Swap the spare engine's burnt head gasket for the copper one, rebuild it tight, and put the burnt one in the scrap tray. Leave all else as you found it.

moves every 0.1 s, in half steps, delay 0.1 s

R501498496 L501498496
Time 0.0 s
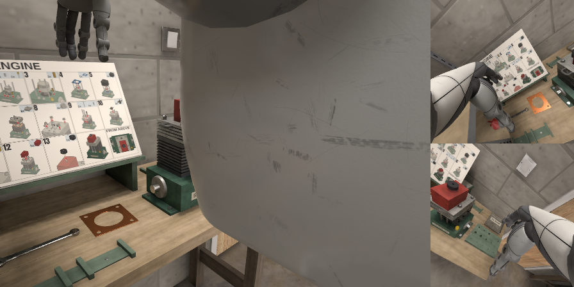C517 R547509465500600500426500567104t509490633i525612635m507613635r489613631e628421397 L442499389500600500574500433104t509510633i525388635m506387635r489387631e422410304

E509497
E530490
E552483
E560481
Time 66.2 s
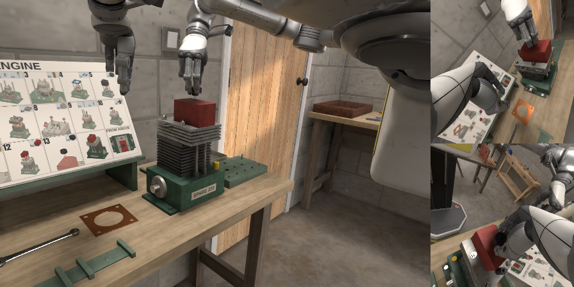C517 R489518443500600500481500402028t515528634i526572636m507571635r489547560e577475477 L455515400500600500519500402011t515469634i516431635m507453580r489456572e448461286

R503484500t500513497
Rt500513497
Rt500513497
Rt500513497
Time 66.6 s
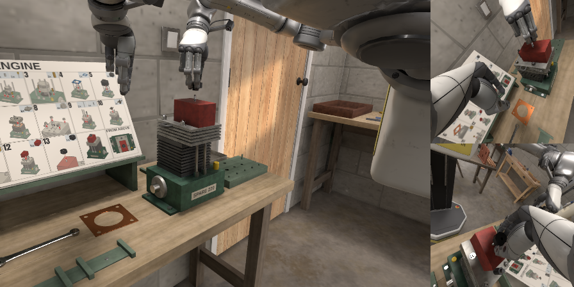C517 R489515444500600500481500402028t515528634i526572636m507571635r489547560e577474477 L455515400500600500519500402011t515469634i516431635m507453580r489456572e448461286

R507496502t500513497
R517484512t500513497m499494499
R530476529500502500500t500513497
R550482549500510500500t500513497e549486520
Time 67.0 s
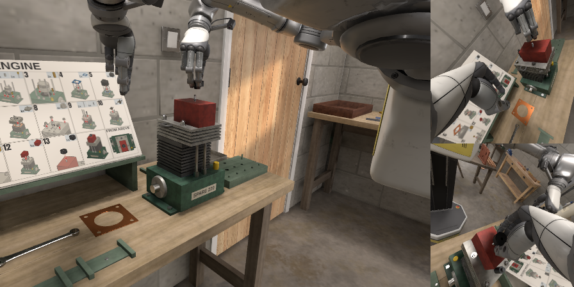C517 R491513445500600500481500402028t515528634i526572636m507571635r489547560e578473477 L454515400500600500519500402011t515469634i516431635m507453580r489456572e448461286

R566494564500516500500t500513497
R574504576500520500500t500513497
R574516578500520500500t500513497
R567540571500520500500t500513497e577518521
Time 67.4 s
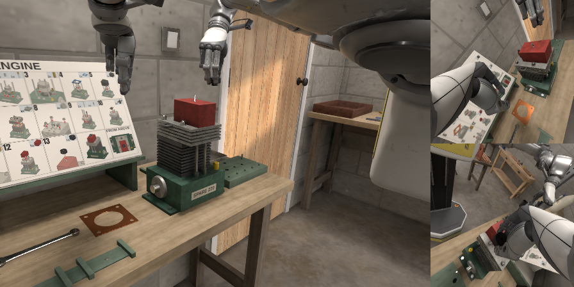C517 R504513459499600500469500405028t515528634i526572636m506571635r489547560e593472483 L455515400500600501519501402011t515469634i516431635m507453580r489456572e448461286

R555562561500520500500t500513497e562524516
R538582549500518497500t500513497m500495498e542536510
R526596539500516497500t500513497e530544505
R519602532500514500500t500513497
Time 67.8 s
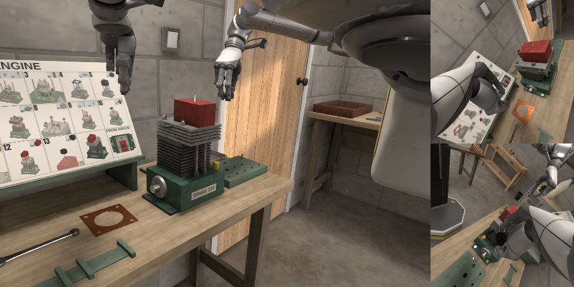C517 R514528472500600500456500410028t515528634i526572636m506571635r489547560e608477486 L455515400500600500519500402011t515469634i516431635m507453580r489456572e448461286

R519602529501514501500t500513497
R518598525501514501500t500513497
R515592519501514501500t500513497e513542499
R510580513t500513497
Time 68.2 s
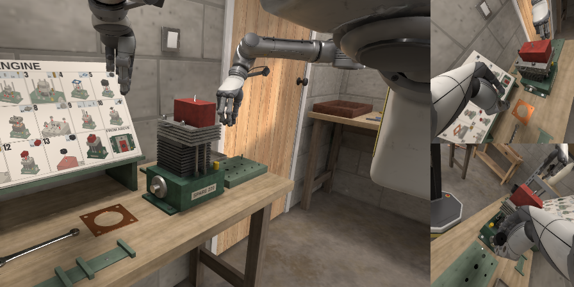C517 R518552478500600499446500416028t515528634i526572636m506571635r489547560e614489487 L455515400500600500519500402011t515469634i516431635m507453580r489456572e448461286

R507568510501504501500t500513497
R504564504t500513497
R504562502t500513497
R504562502t500513497
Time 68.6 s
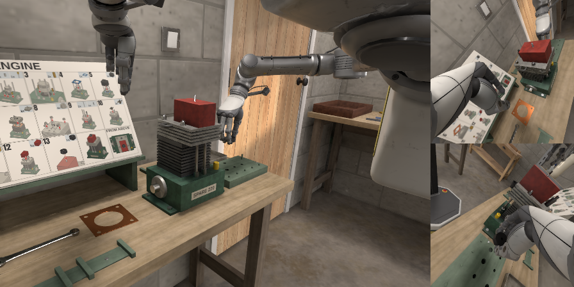C517 R519565480500600499445500417028t515528634i526572636m506571635r489547560e614495486 L455515400500600500519500402011t515469634i516431635m507453580r489456572e448461286

R503562500t500513497e486530494
R501562499t500513497
R501560499t500513497
R503560497t500513497
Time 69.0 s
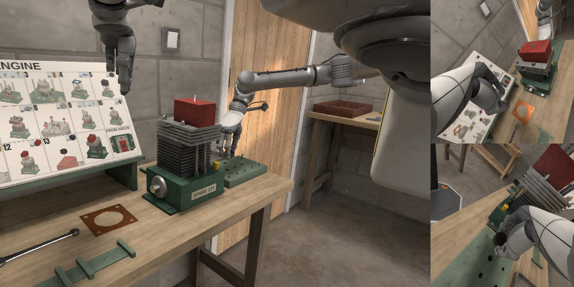C517 R519578480500600500445500417028t515528634i526572636m506571635r489547560e612502485 L455515400500600500519500402011t515469634i516431635m507453580r489456572e448461286

R501554499t500513497
R501542499t499513497
R501526499t499513497
R501516499t499513497
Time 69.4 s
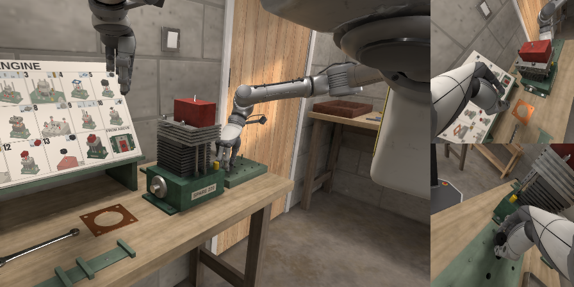C517 R519589480500600500445500417028t515528634i526572636m506571635r489547560e610509483 L455515400500600500519500402011t515469634i516431635m507453580r489456572e448461286

R501510499t499513497
R501504499t499513497
R501500499t499513497
Rt499513497
Rt499513497
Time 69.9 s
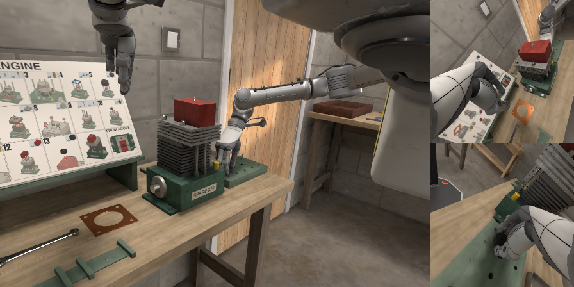C517 R519591480500600500445500417028t515527634i526572635m506571635r489547560e610511483 L455515400500600500519500402011t515469634i516431635m507453580r489456572e448461286

Rt499509498i499494499m500496499
Rt500503500i500498500m500499500
Rt500499500i500501500m500501500
hold
Ri500501500m500501500
Rt500499500i500501500m500501500
Rt500497500i500504500m500504500
Rt499493500i500508500m500509500r500498504
